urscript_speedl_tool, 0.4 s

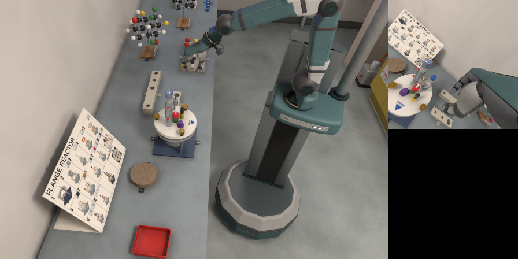R 35 783 1046, 0 100 0, -99 0 13, 16, tips 15 25 125, 15 69 126, 6 43 73. Base. Camera 1173, 4 74 67, 100 -5 0

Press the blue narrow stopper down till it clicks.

halt
